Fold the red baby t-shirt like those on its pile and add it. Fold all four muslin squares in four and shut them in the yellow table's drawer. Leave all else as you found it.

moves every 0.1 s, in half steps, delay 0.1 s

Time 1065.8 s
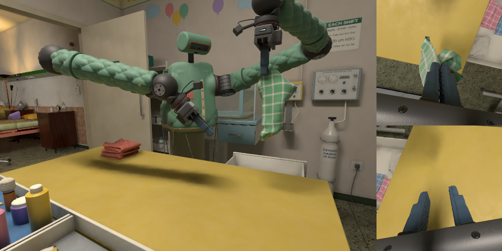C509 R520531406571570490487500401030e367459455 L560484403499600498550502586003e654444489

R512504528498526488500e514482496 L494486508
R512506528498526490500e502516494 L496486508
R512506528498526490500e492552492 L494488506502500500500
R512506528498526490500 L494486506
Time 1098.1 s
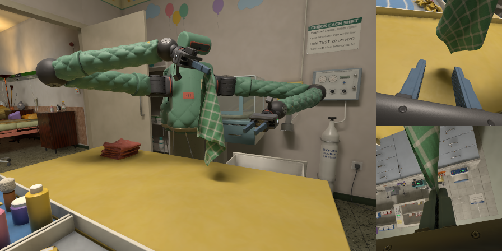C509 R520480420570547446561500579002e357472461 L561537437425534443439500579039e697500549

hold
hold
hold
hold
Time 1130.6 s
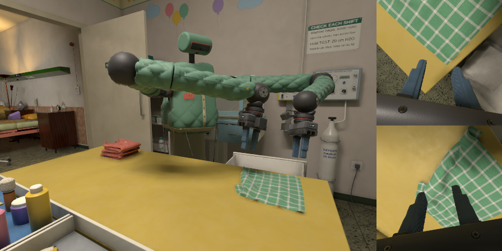C509 R556552425480596482586526544038e444474425 L603560422480595474496525597038e692483533

R483498456512532494500 L484496508512466502500
R485498456512532492500 L484498508512468502500
R487498456512532490500 L482498506510468502500
R489500456510532492500 L482498506510468502500
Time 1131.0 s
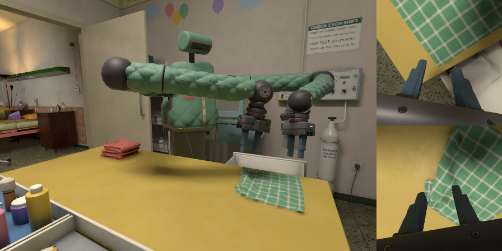C509 R553552415483598496595518524038e438478425 L601560423485596478472517594038e691482529

R491500454508532492500e496520500 L480496506510468502500
R493504454508532490500 L480498506508468502500
R493504454508532490500e500520498 L478498506508468504500e486500472
R493506454508534490500e500530500 L478498506508468504500
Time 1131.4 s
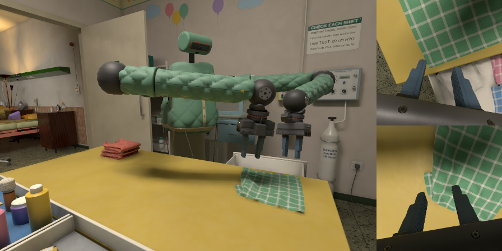C509 R552553405489599506599510502038e435482426 L597560424488597481450511586038e689482525

R495504454508534490500 L478498504506470504500
R497510452506534490500 L474502506506470504500
R499512452506534492500 L472502504506468504500
R501512452506534492500 L472502502504468504500
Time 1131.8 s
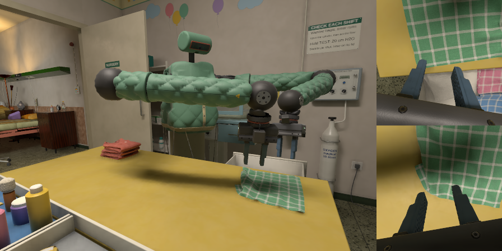C509 R552556395498599513597505478038e432486426 L592561425489598483432505573038e687481522

R501516452504534492500 L472502504504468504500
R500516458502530492500 L474502504504472502500
R500512464502524494500e514522500 L476502504502478502500
R500510474502518496500e520514498 L482502504502484502500
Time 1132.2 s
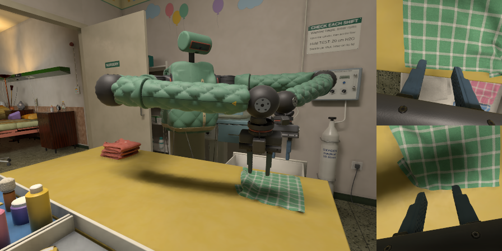C509 R552559385507598516590501456038e432491426 L587562425491598484417501556038e685482518

R502506484502512496500 L488500502502488502500e492504484
hold
L496496502
hold
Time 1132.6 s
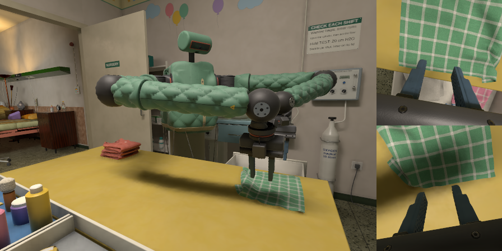C509 R553561382510598517587500450038e432492426 L585562425490598484414500550038e684482516

hold
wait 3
R498498502500502500500 L498498500
hold
hold
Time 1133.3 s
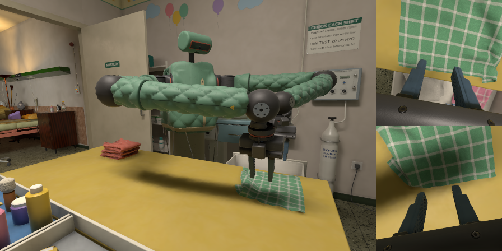C509 R553561382510598517586500449038e432492426 L585562425490598484414500551038e684482516

hold
R498500504500498500500 L490500508
R498506508500496500500 L482504514498498500500
R498514514500496500500 L474510520498496500500
R496518516498496500500 L468516524500494500500
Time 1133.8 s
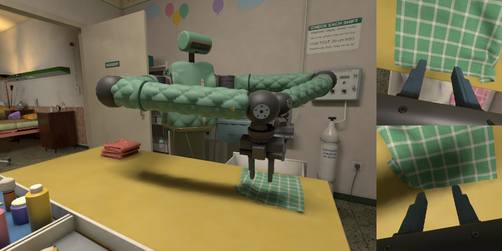C509 R553562383510598517587500451038e432493426 L583563427491598483413500550038e683483515

R496524516498494500500 L468522524500494500500
R498530514500494500500 L470526522
R498538512 L478532516500496500500e488516480
R498540508500498500500e520532500 L486536510
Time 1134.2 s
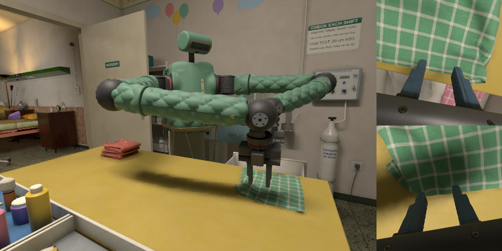C509 R553568386509598517589500454038e432496427 L577569431491598483412500547038e682486513

R498536504e518524502 L492534506e492522484
R500524502 L496528502
R496526504 L498526504
R498514502 L498514502
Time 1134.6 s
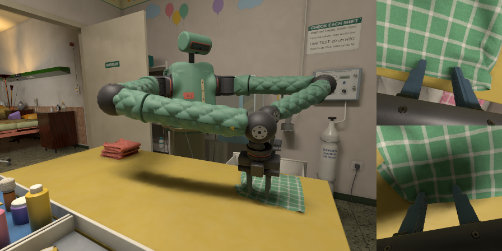C509 R553576387509598517589500455038e433500427 L576577432491598483411500546038e681489511

R498504500
hold
L498496500
hold
R498498502
R498500502 L498498502
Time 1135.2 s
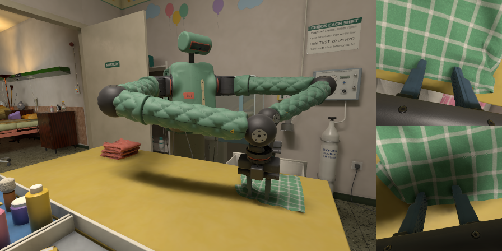C509 R553578386509598517589500455038e433501427 L576578432491598483411500546038e681490511

R498502502 L496502500
R498502504 L496502500
R498502504500500500492 L498502500500500500493
R498502502 L498500502
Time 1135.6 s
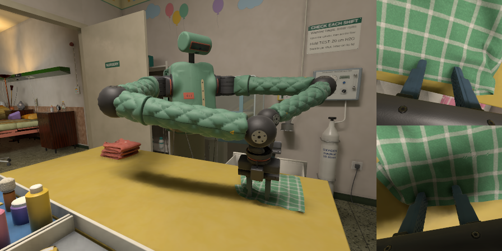C509 R553579387509598517589500455038e433502427 L576579432491598483411500546038e680490511

R498502502 L498500502
R498504502
R498504502500500500494 L498502502500500498492
R498502502
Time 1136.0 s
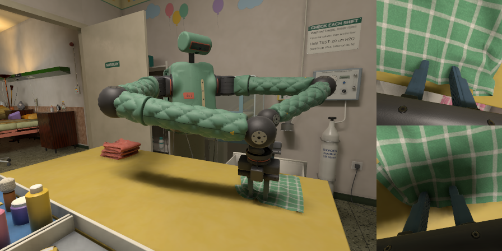C509 R553579387509598517589500455030e433502427 L576579432491598483411500546031e680491511

L498504500
hold
R498502502500500500493 L498502502500500500494
hold
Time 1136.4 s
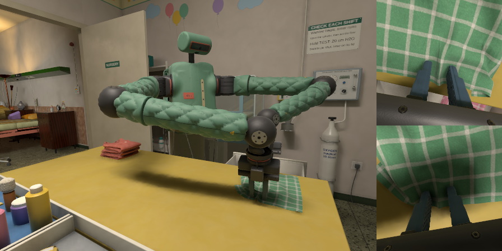C509 R553579387509598517589500455025e433502427 L576579432492598483411500546023e680491511

R498502502500500500494 L498502502498500500494
hold
R498502502500500500494 L498502502500500500494
R498502502500500500494 L498504502500500500494
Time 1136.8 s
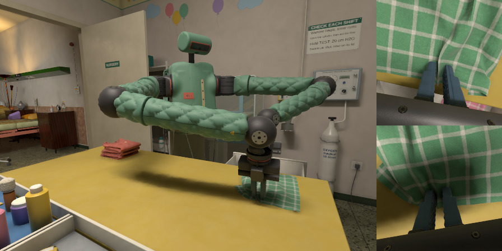C509 R553579387509598517589500455012e433502427 L576579432491598482411500546012e680491511

hold
L498502502
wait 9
L498504502
hold
L498502502
hold
hold
hold
L498504502
hold
L498502502
hold
hold
hold
L498504502
hold
L498502502
hold
hold
L498504502
hold
L498502502
hold
hold
L498504502
hold
L498502502
hold
hold
L498504502
hold
hold
L498502502
hold
hold
L498504502
hold
hold
L498502502
hold
hold
L498504502
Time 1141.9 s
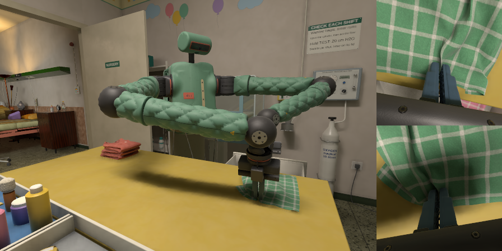C509 R553579387508598517589500454004e433502427 L576579432491598482411500546004e681491511

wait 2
R498492502 L498494502
R498482502 L498482502502500498500
R498464500500500498495 L498466502502500498495
R496452500 L498454502
R496446500 L500448502
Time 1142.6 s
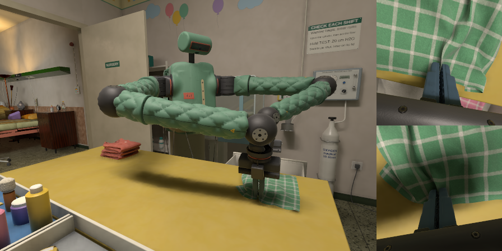C509 R553576386509598517589500455003e433501427 L576576432492598483411500546003e681490511

R496450498e516484496 L500450502
R500450496502502500500e518480496 L502450498
R502450494 L504450494
R502452492e518498498 L504452492500502500500e498480496
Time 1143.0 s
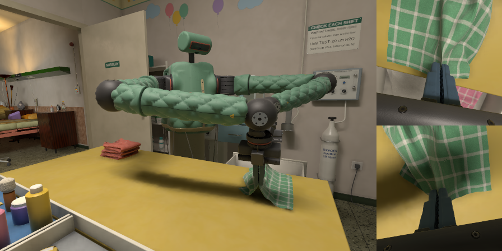C509 R553566386509598517589500454002e432496427 L577566432492598483411501546002e682485512

R500450490e518486498 L504452492e496478498
R500452492500502500500 L504452490500502500500
R500450492 L504450490
R498454494500504500500 L504450490500502500500
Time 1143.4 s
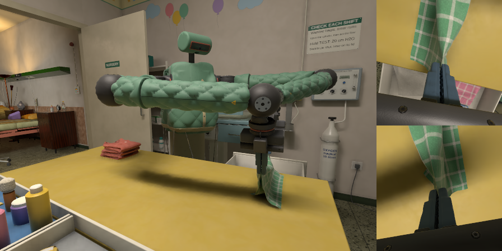C509 R553556383509598517588500453002e432491426 L578556430491598483412500547002e682480513

R498452492 L504454488500504500500
R496456490498504500500 L502458488
R496464492500504500500 L500464490500504500500
R494474496500504500500 L500472494
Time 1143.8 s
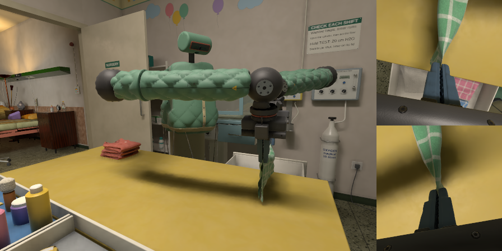C509 R553547382510598517587500451002e433487426 L579547427491598484413500549002e682477514

R496482498e516494498 L500482496500502500500
Le494498490
R498494500 L498496500
hold
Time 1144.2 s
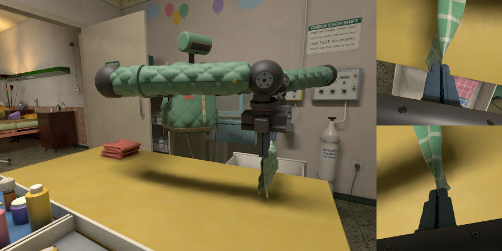C509 R553543381510598517586500450002e433484426 L580544426490598484414500550002e682475514

hold
hold
L498496502
hold
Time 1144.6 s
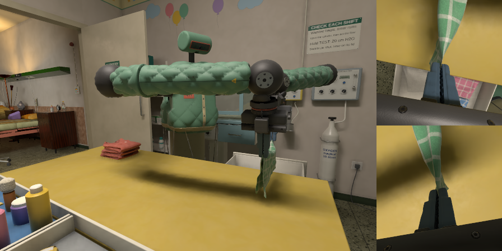C509 R553543380510598517586500450002e433484426 L580544425490598484413500550002e682475514

hold
hold
hold
hold
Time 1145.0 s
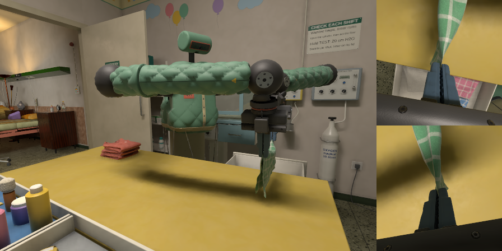C509 R553543380510598517586500450002e432484426 L580543426490598484413500550002e682475514

hold
hold
hold
hold
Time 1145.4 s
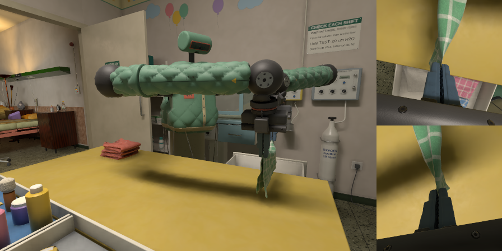C509 R553543380510598517586500450002e432484426 L580543425490598484413500550002e682475514

hold
R494502504498502496500 L494502504498500494500
R488508504494502492500 L488508506494500490500
R480516506492504486500 L480516508490498486500
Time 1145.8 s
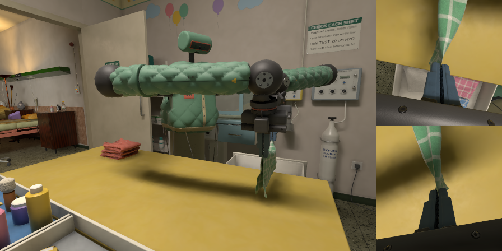C509 R553544381511598516586499449002e432484426 L579544426492598483413501550002e682475513

R478520510490504480500 L476518510488496482500
R474522512488504478500 L474520514488496478500
R472520514488504478500 L474518516488496478500
R474516514488506478500 L474516516488494478500
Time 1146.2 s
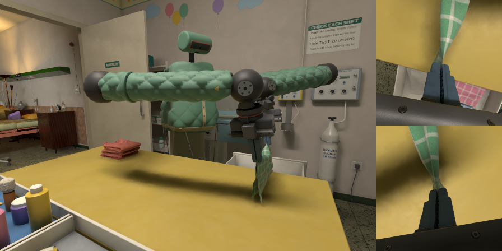C509 R549548382523597508584485448002e419489428 L575548428504597476414516548002e678474508

R474514516488506480500 L472514516488494478500e461494450
R472510518488504480500e440532521 L470510516488496480500
R470510518490504480500e446530521 L470508518490496480500
R468508518490504482500e446526523 L470508518490496482500
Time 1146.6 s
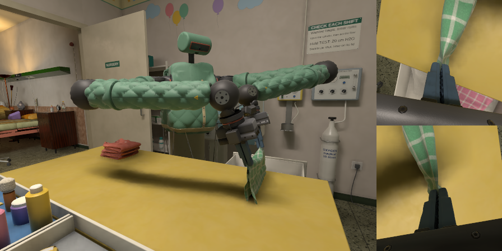C509 R544552385537593499578468447002e405495433 L570552431519593468416533542002e671472499

R470512518492504484500 L470512520490496484500
R470510518492502484500 L470512518492496486500
R472510520492502486500 L470512518494498486500
R470512520494502488500 L470514518494498488500
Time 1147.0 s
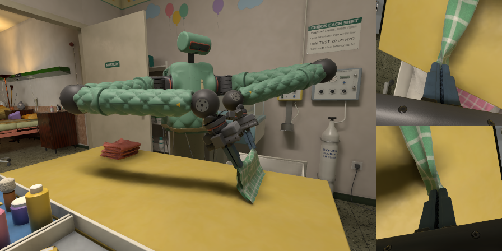C509 R537554389548587492572455447002e393500438 L564554434531587462419545537002e663472490

R472516518494502490500 L470514520494498490500
R472518516494502490500 L472518520494498492500
R474518518496502492500 L474520518494498492500
R472520518496502494500 L474522516496498492500
